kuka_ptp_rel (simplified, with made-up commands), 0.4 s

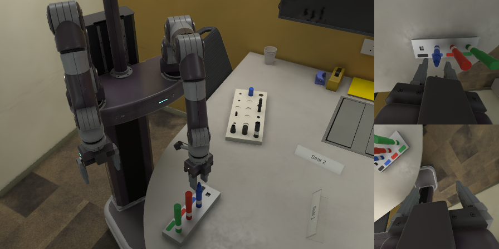R joints 15 4 27 118 0 30 -15, 342 -264 318, 0 0 -100, 0 -100 0, 94. L joints -21 38 34 83 0 25 31, 441 40 169, 1 0 -100, 17 -99 0, 42. Torso joints 809. Base. Camera 1148 -443 1184, -64 40 -65, 54 84 -1

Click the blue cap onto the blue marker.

R: PTP_REL {A1 -0.08, A2 0.01, A3 -0.01, A4 -0.02, A5 -0.03, A6 0.03, A7 0.11}
L: PTP_REL {A1 5.11, A2 -6.82, A3 0.70, A4 5.72, A5 0.03, A6 0.46, A7 0.13}
